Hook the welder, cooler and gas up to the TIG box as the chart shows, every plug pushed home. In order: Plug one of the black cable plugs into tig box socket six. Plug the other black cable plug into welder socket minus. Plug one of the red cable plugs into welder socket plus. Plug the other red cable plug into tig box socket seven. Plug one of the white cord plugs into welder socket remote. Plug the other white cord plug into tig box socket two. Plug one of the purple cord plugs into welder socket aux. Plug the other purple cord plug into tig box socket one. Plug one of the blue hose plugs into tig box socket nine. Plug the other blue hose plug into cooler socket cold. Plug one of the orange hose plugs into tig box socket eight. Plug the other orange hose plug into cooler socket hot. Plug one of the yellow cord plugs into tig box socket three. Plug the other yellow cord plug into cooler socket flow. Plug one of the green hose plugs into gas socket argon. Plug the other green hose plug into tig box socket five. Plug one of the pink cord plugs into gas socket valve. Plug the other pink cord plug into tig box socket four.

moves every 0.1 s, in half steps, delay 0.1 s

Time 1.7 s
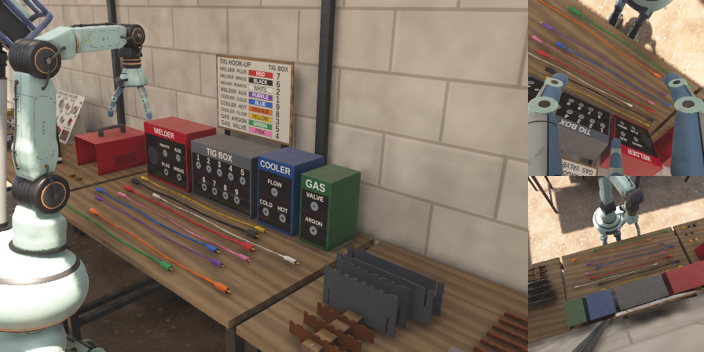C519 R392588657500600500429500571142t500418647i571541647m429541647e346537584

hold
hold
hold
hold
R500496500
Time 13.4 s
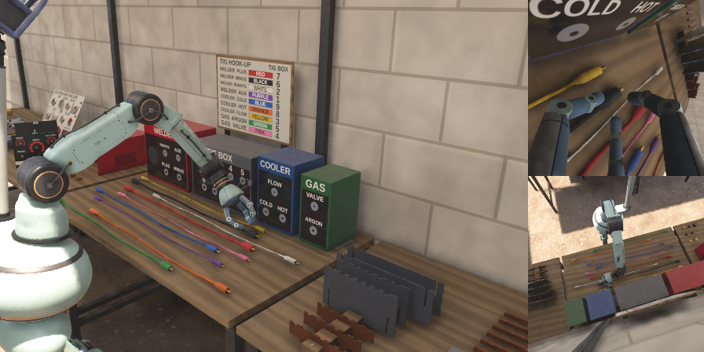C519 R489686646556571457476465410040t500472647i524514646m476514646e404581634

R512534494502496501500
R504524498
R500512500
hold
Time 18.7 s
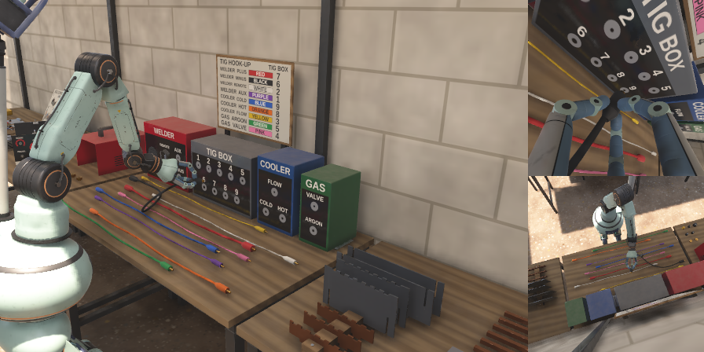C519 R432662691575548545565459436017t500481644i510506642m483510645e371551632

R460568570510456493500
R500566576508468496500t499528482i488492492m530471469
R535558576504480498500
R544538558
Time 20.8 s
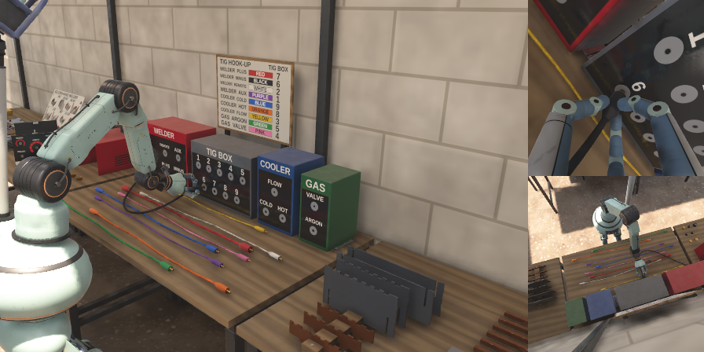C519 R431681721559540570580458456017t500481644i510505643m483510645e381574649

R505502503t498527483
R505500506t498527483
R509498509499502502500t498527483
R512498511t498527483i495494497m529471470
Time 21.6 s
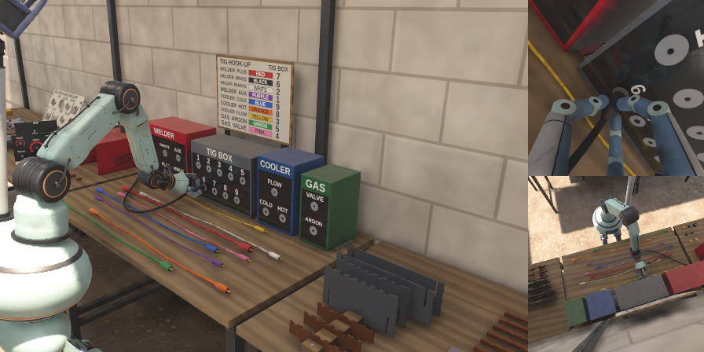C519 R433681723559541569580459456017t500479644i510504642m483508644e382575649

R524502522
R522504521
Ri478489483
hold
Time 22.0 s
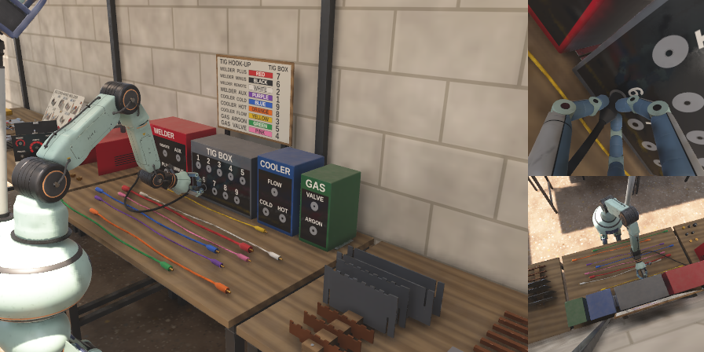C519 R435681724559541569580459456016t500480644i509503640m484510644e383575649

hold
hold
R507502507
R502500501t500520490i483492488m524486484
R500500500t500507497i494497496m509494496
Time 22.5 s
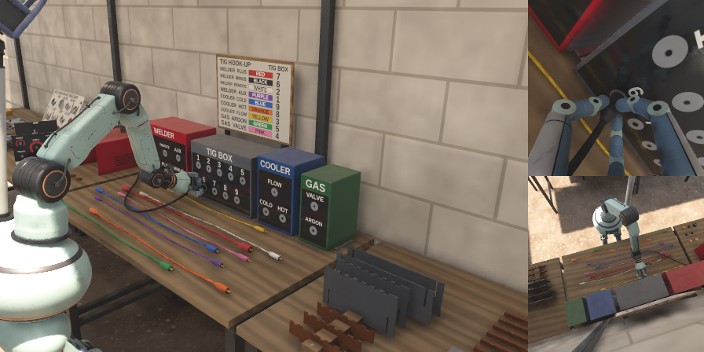C519 R434681724559541569580459456016t500480644i509503640m484510644e382575649

Rt500499500i501500499m499500500
Rt500496500i503501500m497500500
Rm498500500
hold
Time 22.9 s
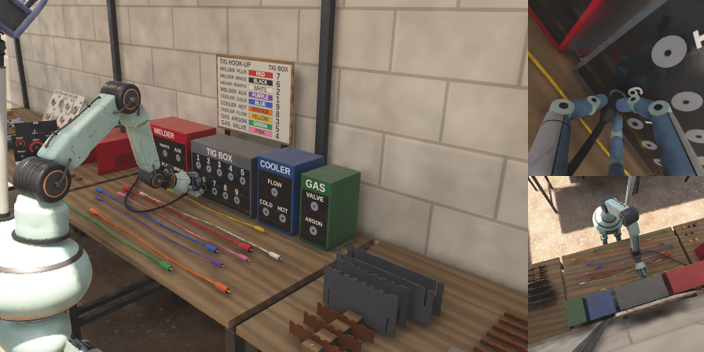C519 R434681724560541569580459456021t500477644i510504640m482512644e382575649

R500502500i501501500m499500500
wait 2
R498500499
R496498495t500502500
R485486482
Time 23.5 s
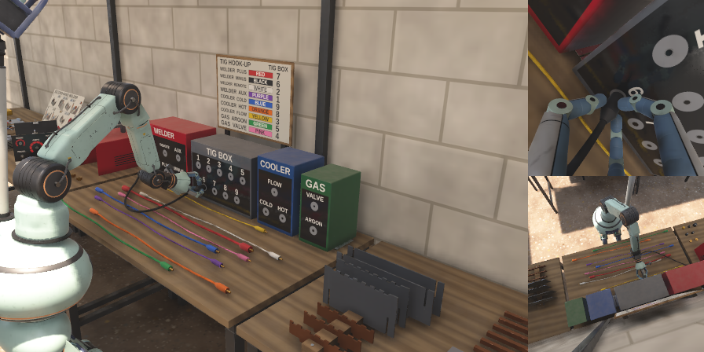C519 R434681724560541569580458456023t500476644i512505640m481512644e382575649

R470470469500498500500
R452448461498496499500i502501501
R437434465498492499500t500497501i508505504m497501501
R423450505496482499500t500495502i510507505m496502502
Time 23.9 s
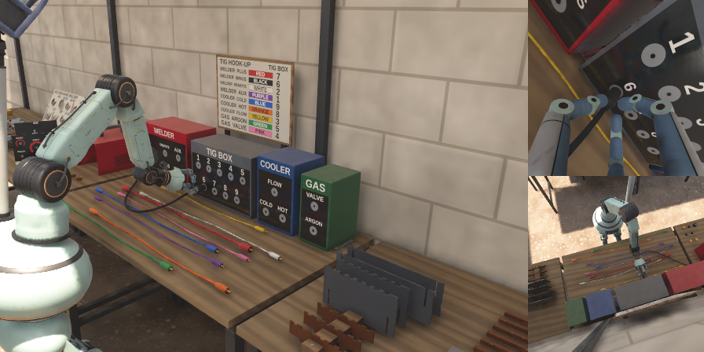C519 R428674718559541570580458458022t500478644i512505640m481512644e379567645

R415472548494472498500i509507505
R416492573492466497500i506505503m497502501
R421504581493464495500t500498501
R423508585493464495500i502502501
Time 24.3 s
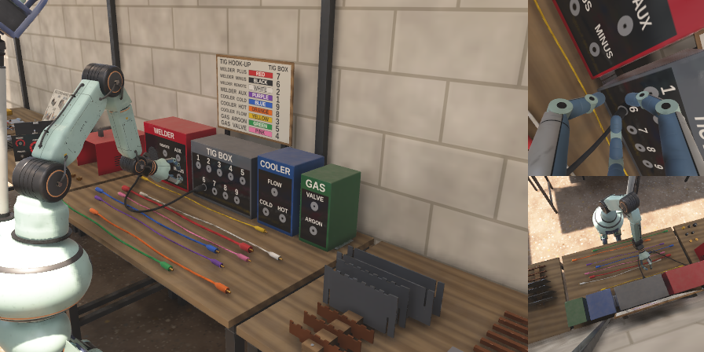C519 R410667726545543578586455475036t500473646i522512646m477513646e371560643

R422508587493464495500
R422508587493464495500
R420508586495464497500i501500500
R423508585495464497500
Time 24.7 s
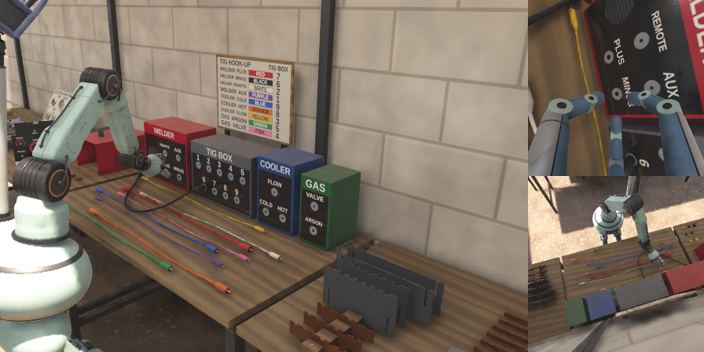C519 R392669745525546585587451501039t500472647i523514647m476514646e367564649

R423508585495462494500
R422508587496462495500
R422512587496464495500
R426524587496468495500
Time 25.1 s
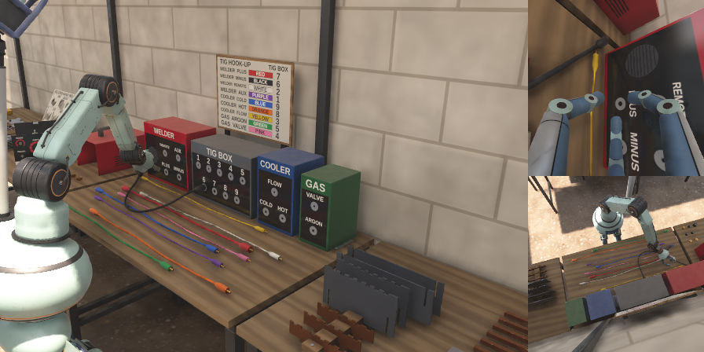C519 R374671764504549587581448526040t500472647i524514647m476514646e363571656

R438534584498472496500
R459538564500480497500
R482534539
R493520517500498500500
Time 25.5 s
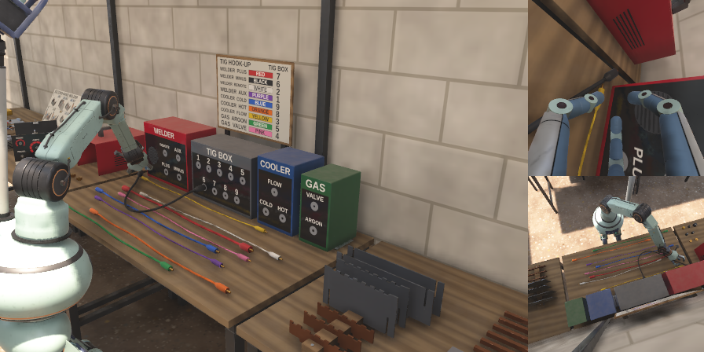C519 R360677781489551585572446542040t500472647i524514647m476514646e360585664

hold
hold
hold
hold
R500502507504498505500
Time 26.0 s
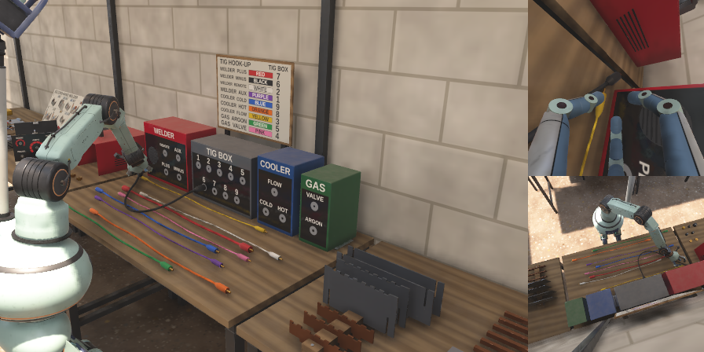C519 R359680783488551585572445543040t500472647i524514647m476514646e359588666

R496502512506496512500
R494504523502494518500
R492506529495494521500
R494504523491498513500
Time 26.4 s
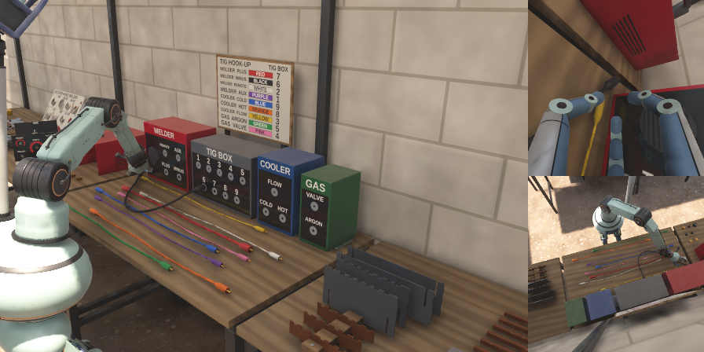C519 R358680786482548586575451544040t500472647i524514647m476514646e361592667

R495500514490502503500
R498500506
hold
hold
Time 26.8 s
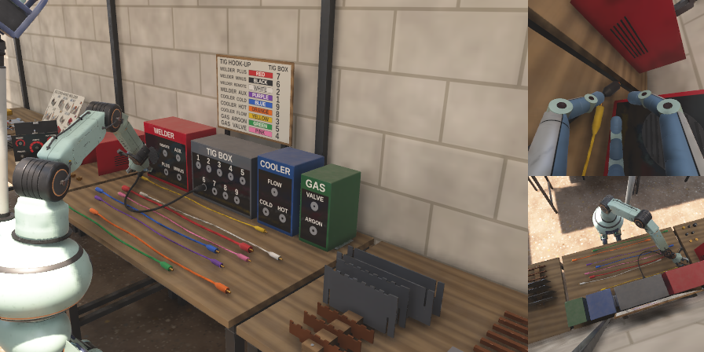C519 R357680789479551583578457546040t500472647i524514647m476514646e361596668

R500500500
hold
hold
R497504518504496505500t500503499i497498499m502498499
R493510534509494509500t500509497i489494496m509494497
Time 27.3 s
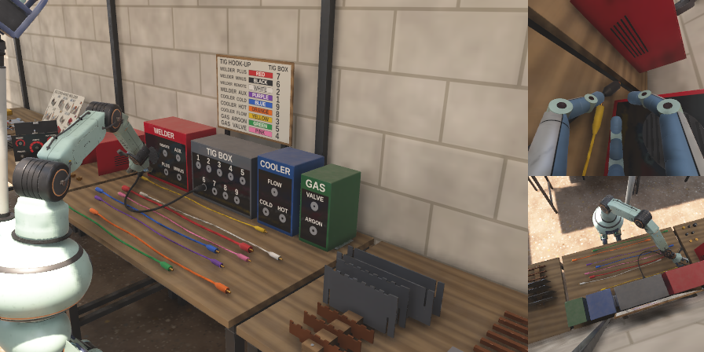C519 R357680790478551583578457546040t500472647i524514647m476514646e361596668

R491516540518500505500t500504499i496498499m503498499
R492516539527508504500t500509497i489494495m511494496
R493514531531508505500t500496502i505503502m497502502
R496518527533504506500
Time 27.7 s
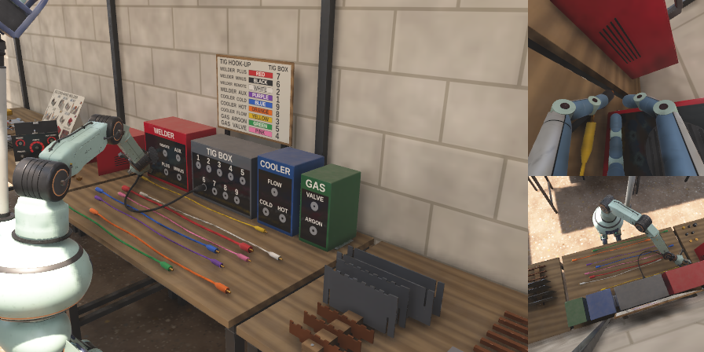C519 R355683798477537590580454539022t500480644i515509643m484509644e360608671

R498530528531502507500i507504503
R495540528525502506500
R495536518504500501500
R496522509483500496500m497503501
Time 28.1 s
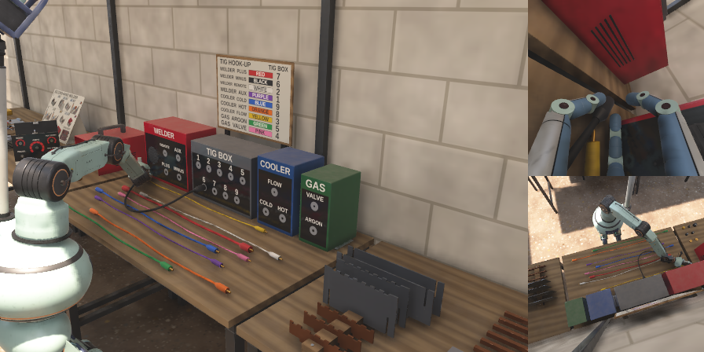C519 R354690804477519595582451529032t500474647i522513646m481510645e358627673

R499510504473500493500m496504502
R499506502469498492500m495505502
R499506502469498492500m494505502
R502506501472500495500
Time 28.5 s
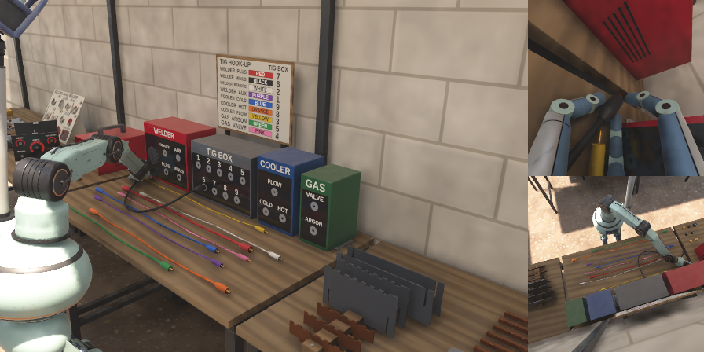C519 R353692804478538590580454539033t500474647i522513646m481512646e357626673

R503506500476500495500m493503501
R506508499483500496500
R507510497491500496500m494502501
Rt500497501m494502502
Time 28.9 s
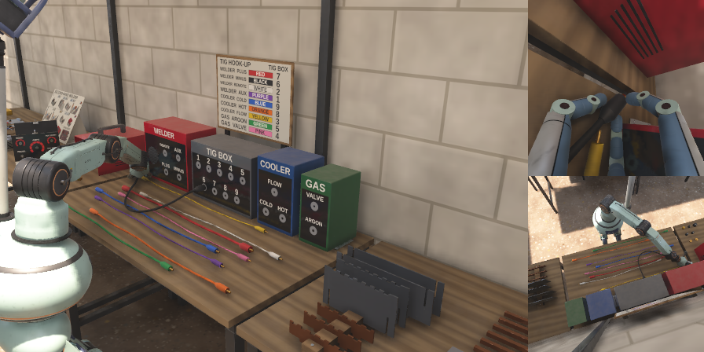C519 R353692805479550584579457545033t500476646i522513646m479513646e356626673

R506510499m493502502
Rt500496501
Rt500496501
Rt500495501m492502502
hold
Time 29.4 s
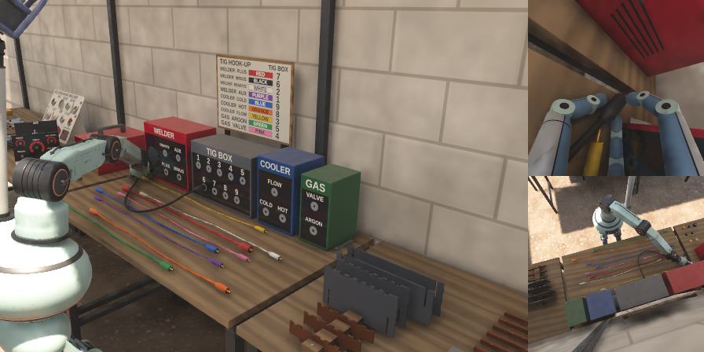C519 R354692805480551584579457545033t500476646i522513646m479513646e356626673

hold
R502510497t500502501i496498500m501499501
Rt500503501m502498501
R502510497t500503501m503497501
R501510498t500504500i496498500m504496500
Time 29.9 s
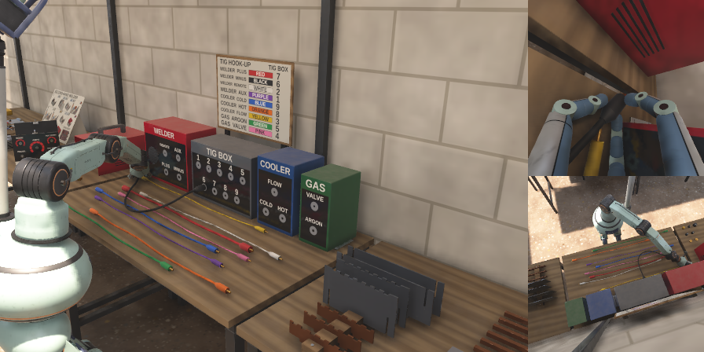C519 R354692805480551584578457545028t500479646i519511646m481513647e356626673

R501510498t500498500i496498500m499498499
hold
Rt500503499i496498498m506494497
Rt500510496i489493493m515489493
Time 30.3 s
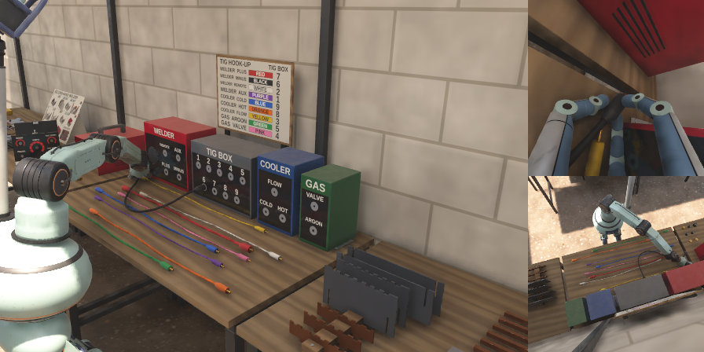C519 R354692805480551584578457545024t500480645i516509646m482513646e356626673

R502500497t500517493i482489488m522484487
R502488497t500517492i481489488m523484486
R503470492
R503454485t500512495i490496495m515488492
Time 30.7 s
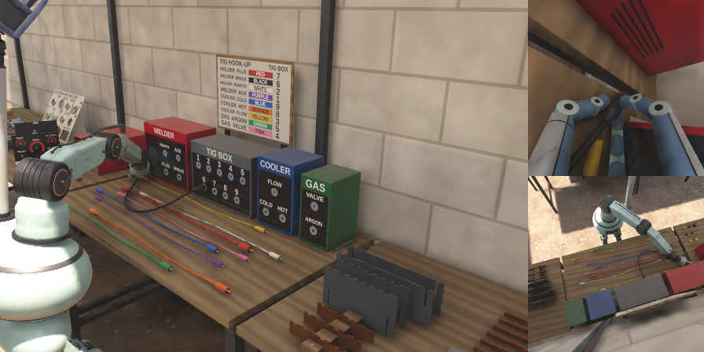C519 R354691804480551583578457545019t500481645i513506644m484512646e356624673

R504444483i489496495m516487491
R504448483t500515493i487494493m518485489
R502466490t500517492i485493492m521484487
Rt500518491i484492491m522484486
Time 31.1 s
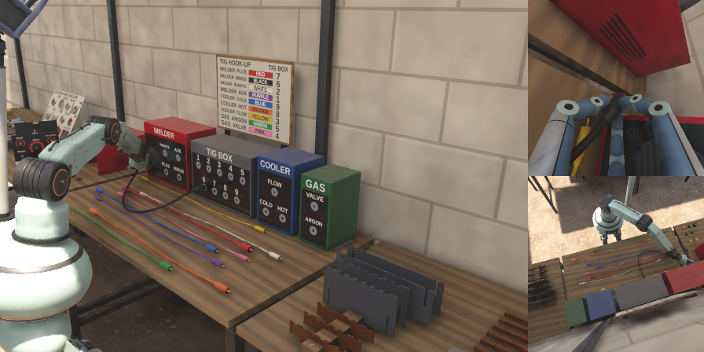C519 R355680801480551583578457545019t500481646i513507644m484512646e357609672

hold
Rm522483486
hold
hold
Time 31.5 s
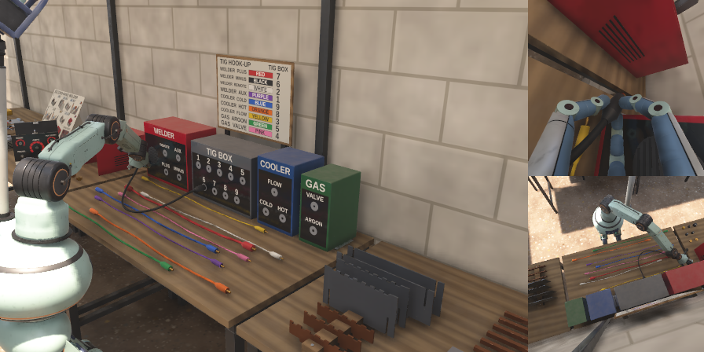C519 R355680801480552583578457545019t500481646i512507644m484512646e357607672

hold
hold
hold
Ri485493491
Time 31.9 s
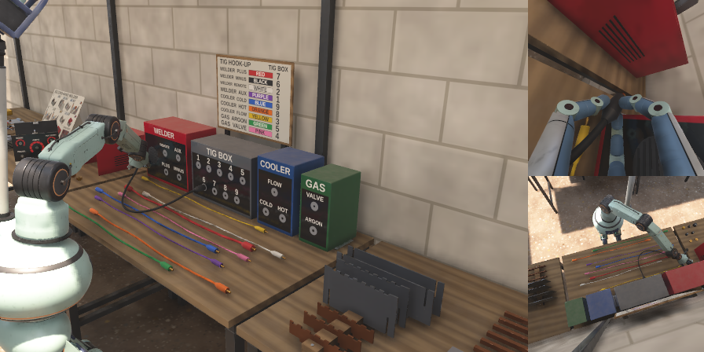C519 R355680801480552583578457545019t500481646i512507644m484512647e357607672

hold
hold
Rm521482486
hold
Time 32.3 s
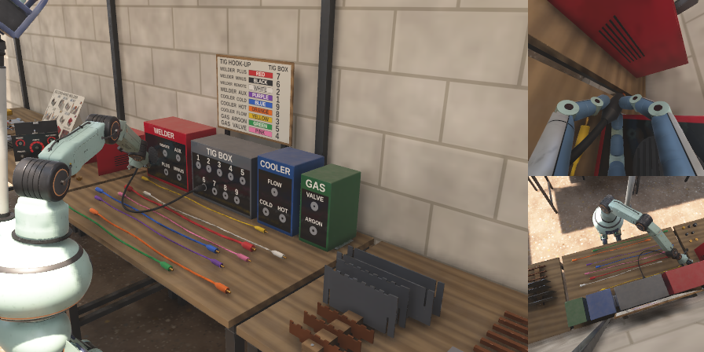C519 R355680801480552583578457545019t500481646i512507644m484512647e357607672

R502494497t500523487i479490486m527479479
R505474486500500503500t500529481i472486478m534476470
R508458474504500505500t500530481i472485478m535475469
R513460465510500507500
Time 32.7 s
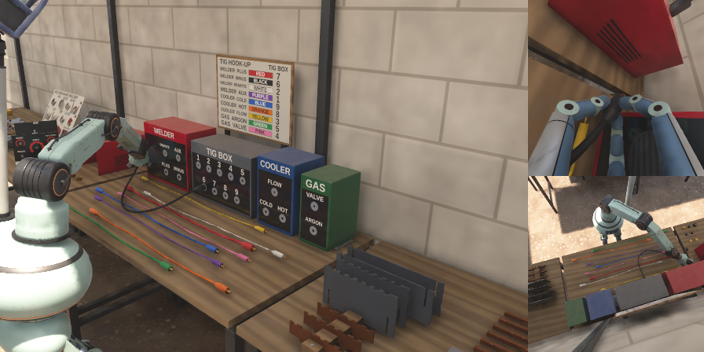C519 R355676799479551584579458545018t500482645i511507644m483511646e358604671

R515468462514506508500t500528482
R517474463512514504500
R518480461508520499500
R521484453502526497500
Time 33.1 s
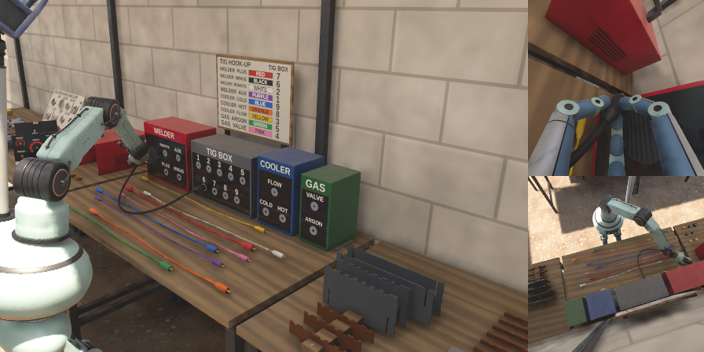C519 R359669791484543589583458536018t500482645i511507644m483511646e360591667

R526488442498530496500
R535492427497536498500
R542496412497540500500
R546500403504544501500
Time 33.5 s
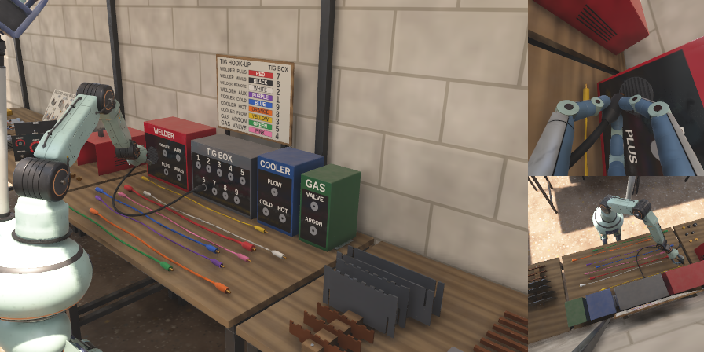C519 R365667776506543590589457515018t500482645i511507644m483511646e358578661

R548506397508546499500
R549512395508546499500
R553518398511546498500
R557532413511544495500
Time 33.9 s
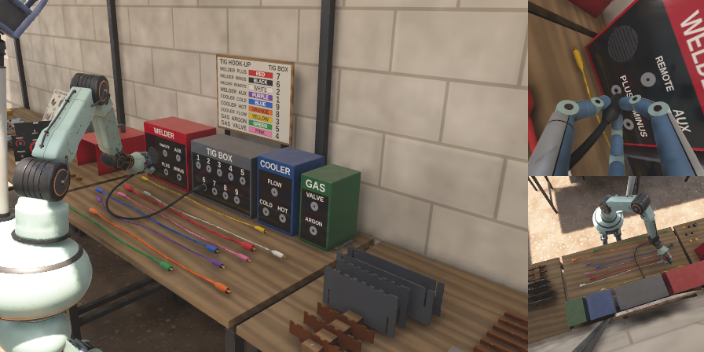C519 R377669753535538586589457483018t500482645i511507644m483511646e355570656

R564546440508538496500t499528482i473485479m535474468
R572552495506526499500
R571548535503514500500
R552530541
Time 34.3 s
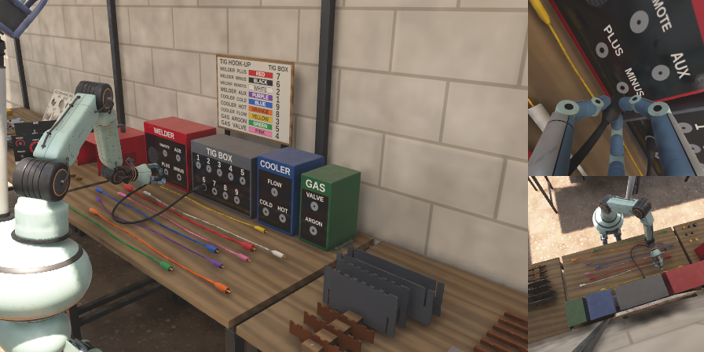C519 R392679745555533576581457460018t500482645i511507644m483511646e357577660

R531512529
R512502514t499528482i474485480
R502500504
hold
